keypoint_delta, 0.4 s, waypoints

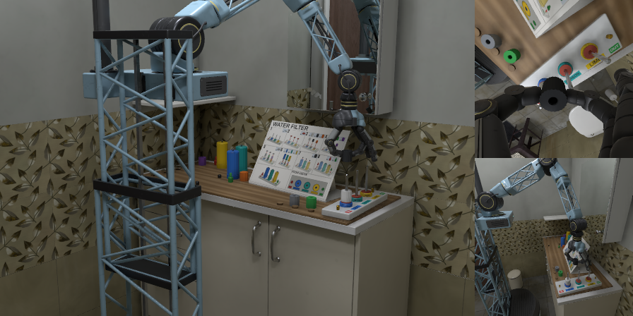R 406 426 2073, 0 100 0, 98 0 18, 30, tips 0 -28 157, 30 100 175, 0 25 160, -30 94 176. Base. Camera 1493, 0 20 98, 100 0 0

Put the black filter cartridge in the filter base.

R537514488515500505487499495t500505498i500500500m500491497r500500500 B500500500
